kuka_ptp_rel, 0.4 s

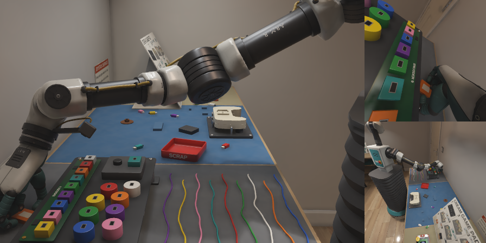R joints 28 52 53 68 -60 -44, 467 -641 -3, 1 -5 -100, 99 15 0, 22, tips 17 21 106, 17 73 108, 6 43 74, -10 40 66, -21 39 59. Torso joints 337. Base. Camera 783 -99 372, -81 -50 -31, -53 85 0

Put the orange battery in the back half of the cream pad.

GRIP(14.9)
SET_thumb({thumb_x 0.1, thumb_y 5.2, thumb_z -0.1})
SET_index({index_x 1.2, index_y -7.5, index_z -0.3})
